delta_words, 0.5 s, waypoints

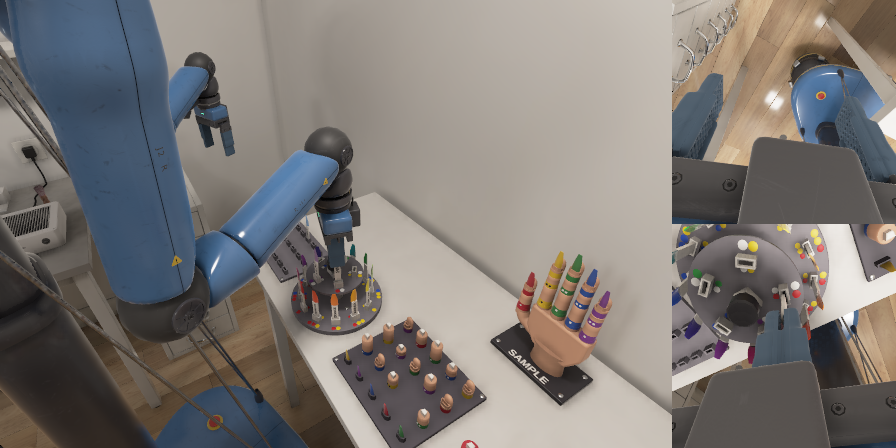R -24 484 566, 0 100 0, 19 0 -98, 2. L -370 461 1068, 0 100 0, 76 0 -65, 94. Base. Camera 634, -3 58 81, 100 5 0

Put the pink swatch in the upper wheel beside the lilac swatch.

R down 7 near 1 close 2 L right 0 tipaway 0 open 1 B500500500
